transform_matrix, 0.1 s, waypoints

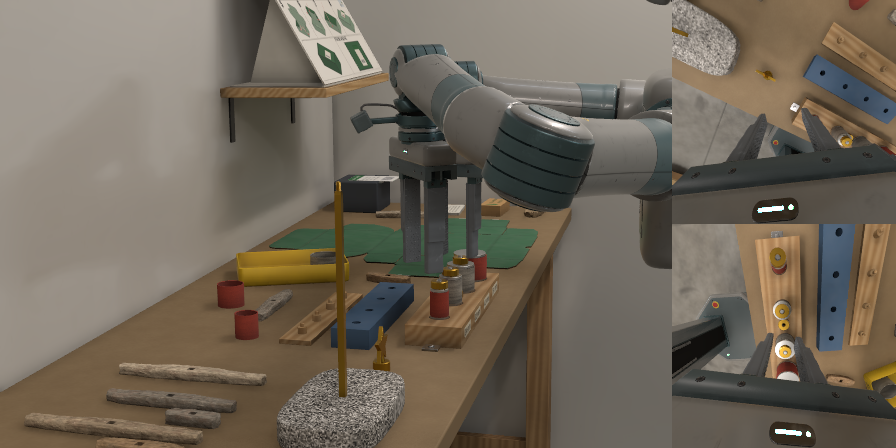R 406 151 908, 0 -1 -100, 98 -21 0, 40. L 406 381 943, 0 0 -100, 60 -80 0, 65. Base. Camera 47 1859 1290, 31 -93 -19, -95 -31 -2
right matrix: 0.208 0.978 -0.003 0.406 0.978 -0.208 -0.005 0.151 -0.006 -0.002 -1.000 0.908; gripper: 0.040
left matrix: 0.799 0.601 -0.002 0.406 0.601 -0.799 0.003 0.381 0.000 -0.003 -1.000 0.943; gripper: 0.065
base: 0.000 0.000 0.000

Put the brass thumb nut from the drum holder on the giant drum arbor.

right matrix: 0.214 0.977 0.003 0.405 0.977 -0.214 0.000 0.163 0.001 0.003 -1.000 0.908
left matrix: 0.799 0.601 -0.002 0.405 0.601 -0.799 0.002 0.382 0.000 -0.003 -1.000 0.942
